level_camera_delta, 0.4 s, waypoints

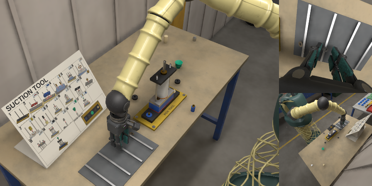R -74 1003 758, -1 100 0, -61 0 -79, 32. Base. Camera 1058, 0 69 72, 100 -1 0

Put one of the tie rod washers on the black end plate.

R499529500 B500500500
